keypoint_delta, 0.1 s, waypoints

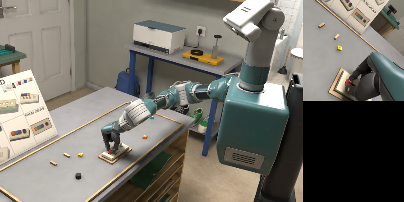R -102 711 1019, -1 100 1, -84 -2 55, 5, tips 15 29 125, 16 53 126, 6 45 65, -10 41 59, -22 41 53. Base. Camera 762, 4 43 90, 100 -8 0

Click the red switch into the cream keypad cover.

R499501503496499502505499498t501510498i501492498m500500500r501500501l501499501 B500500500
